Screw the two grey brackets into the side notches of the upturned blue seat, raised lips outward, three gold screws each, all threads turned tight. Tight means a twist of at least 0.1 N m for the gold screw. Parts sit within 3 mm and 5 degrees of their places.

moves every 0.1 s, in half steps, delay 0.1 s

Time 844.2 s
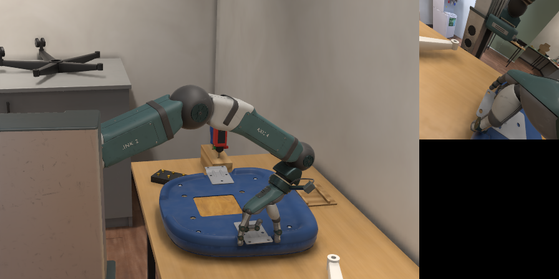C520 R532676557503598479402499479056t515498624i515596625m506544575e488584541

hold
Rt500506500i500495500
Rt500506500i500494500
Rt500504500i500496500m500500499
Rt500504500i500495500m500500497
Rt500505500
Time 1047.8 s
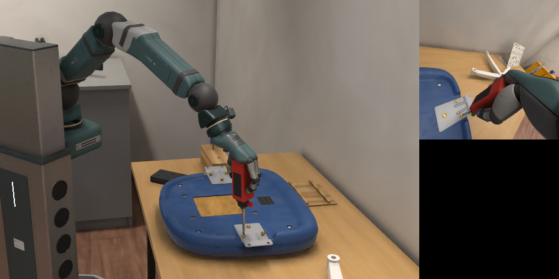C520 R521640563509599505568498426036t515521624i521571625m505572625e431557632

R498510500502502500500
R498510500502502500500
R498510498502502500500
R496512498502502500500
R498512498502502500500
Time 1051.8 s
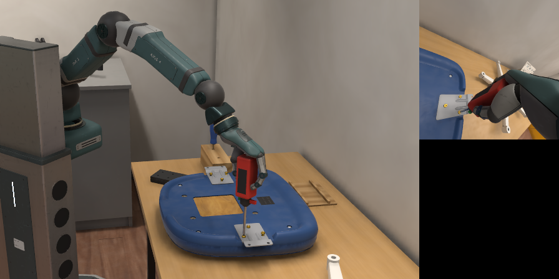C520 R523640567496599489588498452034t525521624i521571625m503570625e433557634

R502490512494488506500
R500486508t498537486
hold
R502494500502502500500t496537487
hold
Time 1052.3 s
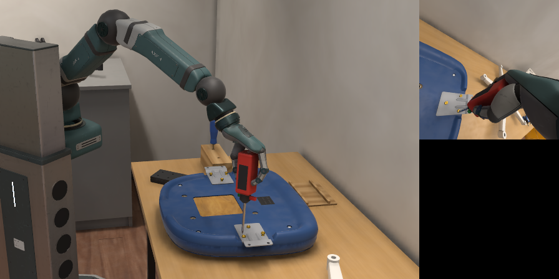C520 R524638568494599485591500458034t524521624i521571625m503569625e433556635

hold
hold
Rt497538486m501488495
R508492498502504498500
R526482492508514492500
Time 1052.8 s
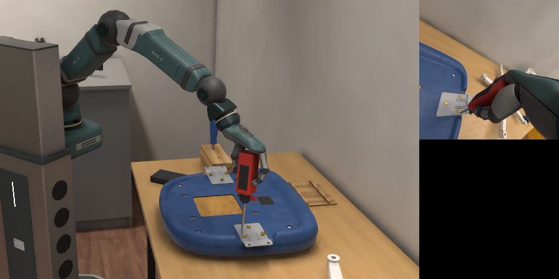C520 R524638568494599486590500457035t521521624i521571625m503570625e433556635

R540480488514522488500t498537486i499473491
R544486486516526488500
R538492486516524488500
R530496488512518490500
R520496492508512494500
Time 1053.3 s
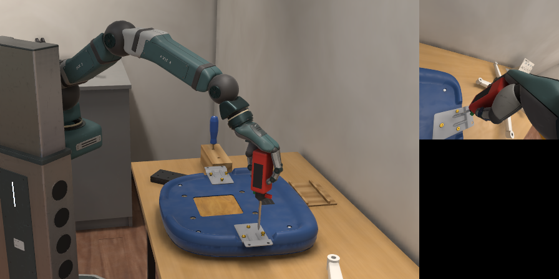C520 R534635565502600499580498440035t518521624i522571625m504571625e438564631

hold
hold
hold
Rt500537487m501486495
hold
R500498500
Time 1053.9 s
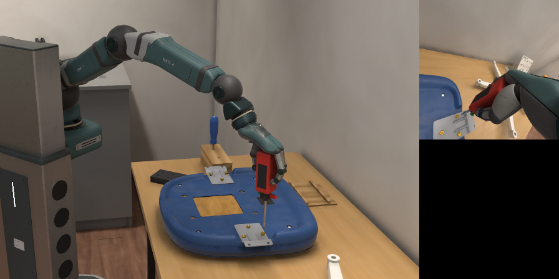C520 R536635565503600501579498438036t517521624i522571625m504571625e439566631

hold
R500500500
hold
hold
hold
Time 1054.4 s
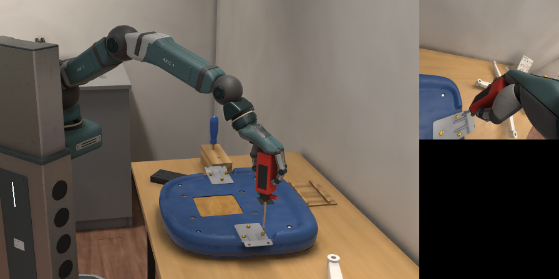C520 R536635565503600501579498438036t516520624i522570625m504572625e439566631

R498500508500500498500
R498502516
R498504516
R498504510
hold
hold
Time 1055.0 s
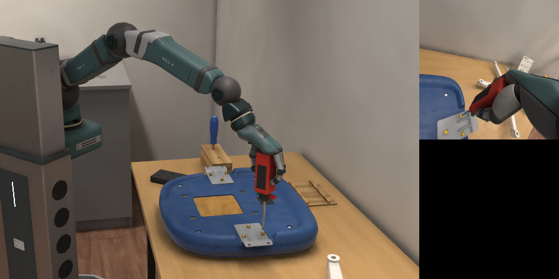C520 R535637567504600501579497438036t516520624i522570625m504572625e439564632

R500498500
R500498500
hold
R500498502
R502498502
R502500502
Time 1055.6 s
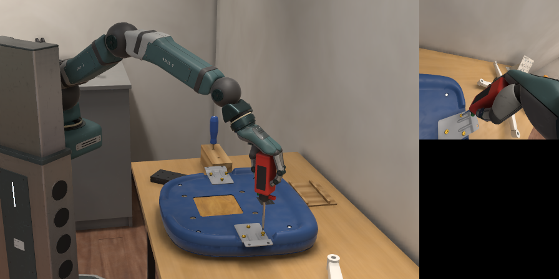C520 R535637567504600501579497438036t516520624i522570625m504572625e439564632

R500502500
R498506500
R498506500
R500504502
hold
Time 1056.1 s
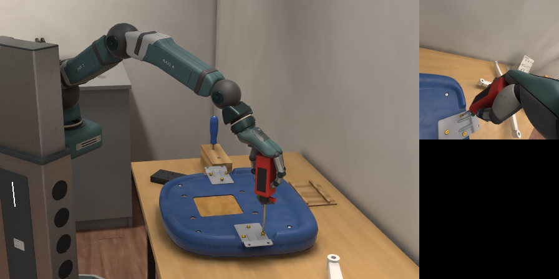C520 R536638567504600501579497438036t516520624i522570625m504572625e439564632

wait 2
R500504500500502500500
R498510500
R498514500502502500500
R498516500502502500500
R500516498502502500500
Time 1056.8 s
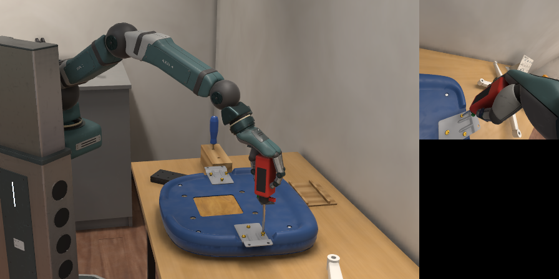C520 R535638567505600501578497437036t515521624i522570625m505572625e439564632

R498514498502502500500t503538486
R498514498502502500500
R498512498502502500500
R500512498502502500500
R500512498502502500500
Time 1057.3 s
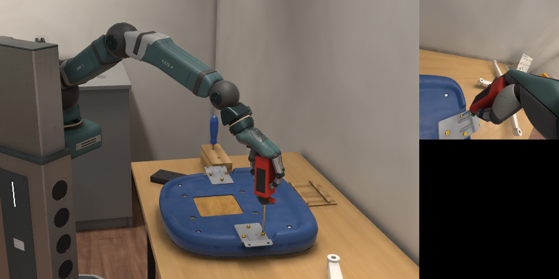C520 R535639567506600502577497436036t515521624i522570625m505572625e439564632

R498512498502502500500
R498510498502502500500
R498510498502502500500
R498512498502502500500t504538486
R498512498502502500500
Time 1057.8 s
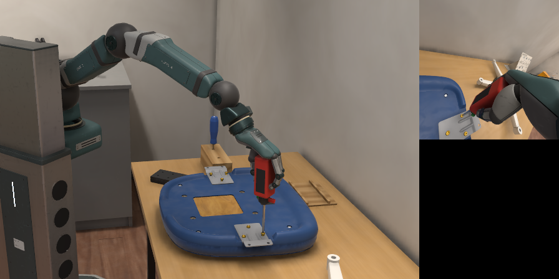C520 R535639567506600503576497435036t515521624i522570625m505572625e439564632

R498510498502502500500
R498512498502502500500
hold
R500510500502502500500
R500510498502502500500
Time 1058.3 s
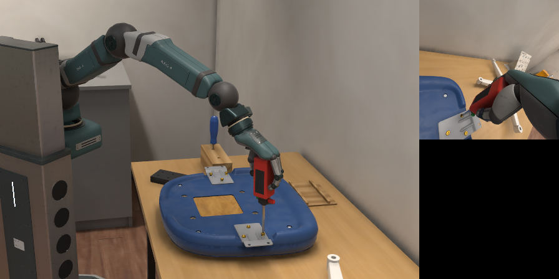C520 R535639566507600504574497433036t516521624i522570625m505572625e439564631

R498512498502502500500
R498512498502502500500
R498512500502502500500
R498512498502502500500
R498510498502502500500
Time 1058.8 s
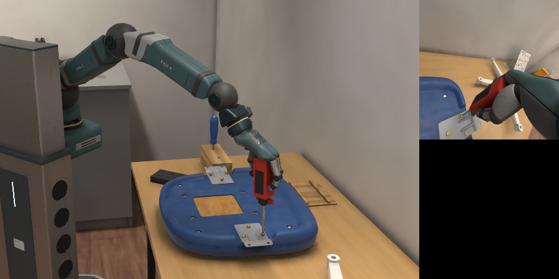C520 R534639566508600504573497432036t516521624i522570625m505572625e438564631

R500510498502502500500
R500512500502502500500
R498512500
R498510498502502500500
hold
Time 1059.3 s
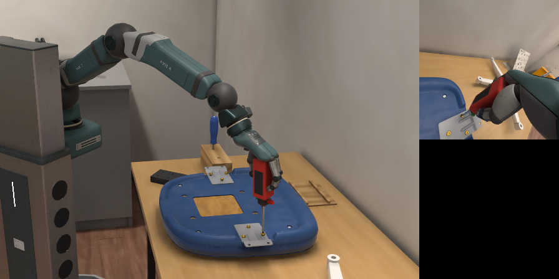C520 R534639565509599505572497431036t516521624i522570625m505572625e438564631

R498512500502502500500
R498512500502502500500t505538486i497473490
R498512498502502500500
R500510498502502500500
R500510500502502500500
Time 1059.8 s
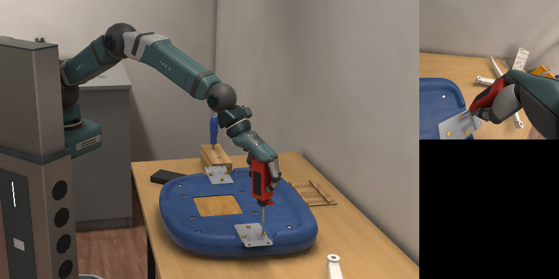C520 R534640565509599506571498429035t517520624i518571625m504571625e438564631

R500512500t502538486i502474491
R500512500502502500500
R500510500
R500510500502502500500
R500510500502502498500
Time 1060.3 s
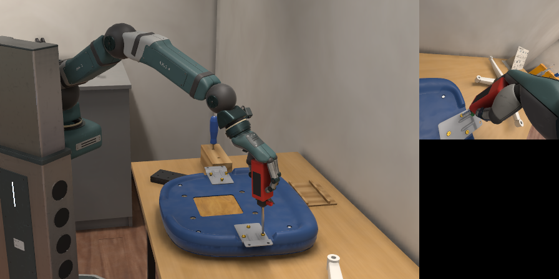C520 R533640565510599507570498428035t517520624i520571625m504571625e438564631

hold
R500512502502502500500
hold
hold
hold
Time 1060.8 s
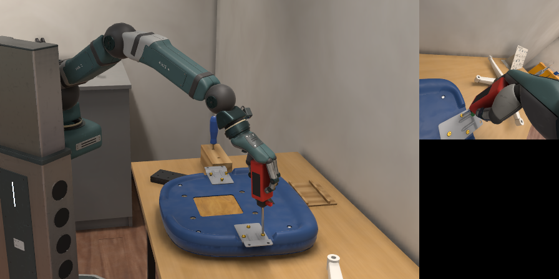C520 R533640564511599507569498427035t517520624i520571625m504571625e438564631

R500510502t501538486
R500510500
R498512496502502500500
Rt508537487
hold
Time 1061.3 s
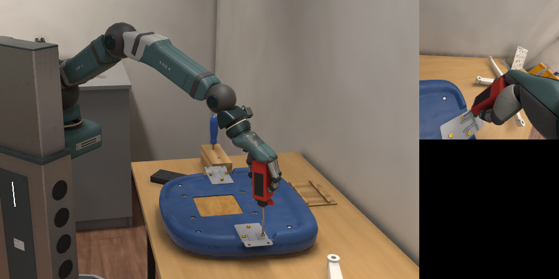C520 R534640566512599507568497427036t509521624i521570625m505574625e438564631

R492512490502502502500t512537487
R490512488
hold
Rt511537487i499474490m500483495
R494512494502502500500
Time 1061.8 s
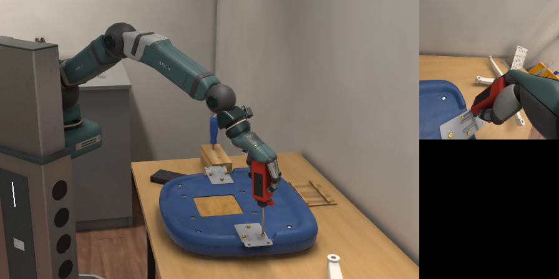C520 R534640565512599507568497427036t510521624i522570625m505574625e438564631

R500500500500500500500
Rt514537486
R498500492
hold
hold
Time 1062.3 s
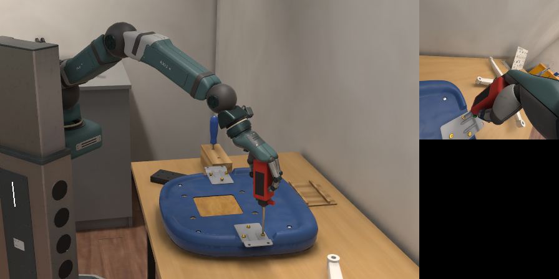C520 R534640566512599507569497428036t512521624i522570625m505573625e438564631

Rt513538486
R498498498500500502500
R502496500498496504500
R504494504496492504500
R504494506494488506500
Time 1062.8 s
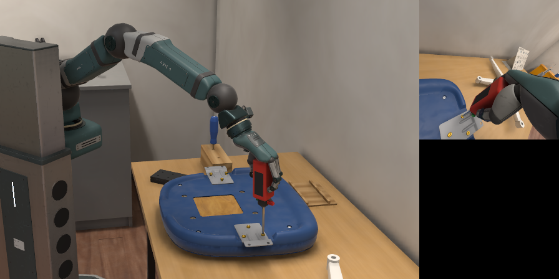C520 R535640566509599506571498430036t516520624i522570625m505572625e438564631

R504494508494488506500
R504494508494488504500
R502494510492488504500
R502494510492488506500
R504494510494488506500m500487495
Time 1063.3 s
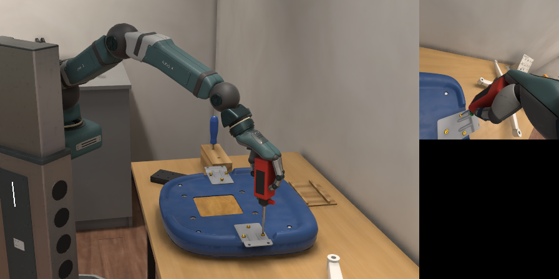C520 R535640567504600499580497439035t520520624i521570625m505570625e439564632

R504494510494488506500t503539485
R504492512494488504500
R502492512494490504500
R502492508t501538486
R502490502500498502500
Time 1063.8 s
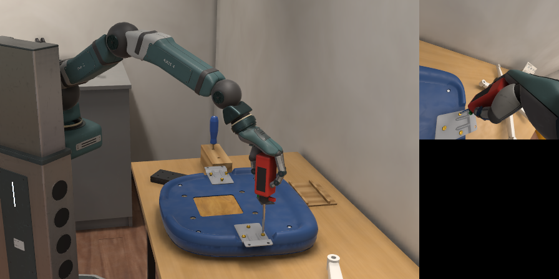C520 R536638569500600494585497447035t521520624i521571625m504570625e439564633

hold
Rt499538486
hold
hold
R496464522500498500500
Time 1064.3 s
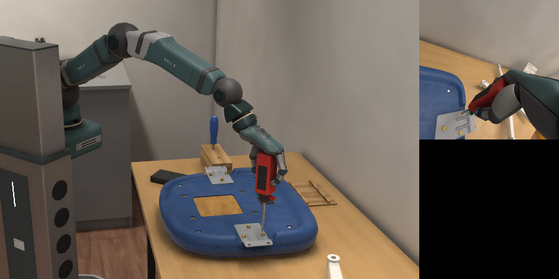C520 R536638569500600495585497447035t520520624i521571625m504570625e439564633

R492438548500496500500
R487446578500492498500
R483478598502492498500t499538486
R485496608504490500500
R483498610504490500500
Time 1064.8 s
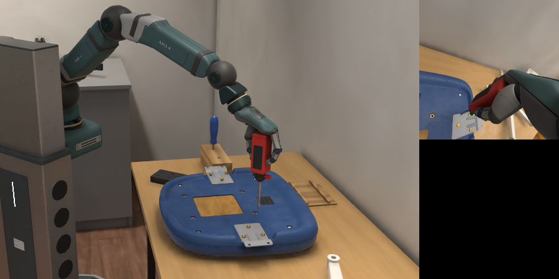C520 R533629588501600496588497453035t519520624i521571625m504571625e432551643

R479498610502488500500
R477498610502488498500
R475496610504488498500
R471498608504490500500
R467498606504488500500t499538486
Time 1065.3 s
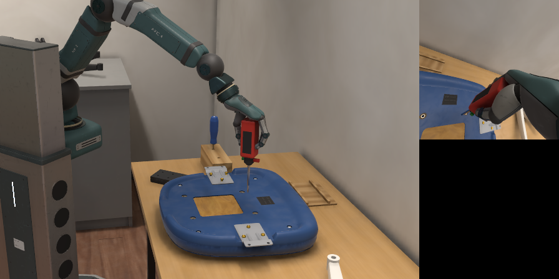C520 R527629615503600498592496462035t518520624i521571625m504571625e423541655

R463498606504488500500
R457498606504488500500
R455498604504488500500
R457498600504488500500
R459504592504488500500
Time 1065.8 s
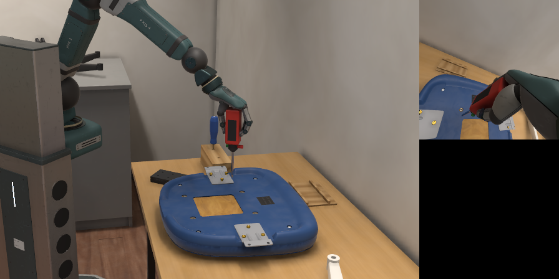C520 R516629641504600501596496472036t515521624i521570625m504572625e411534665

R472520566502490500500
R486532538
R496526516502498502500
R500510506
Rt504538486
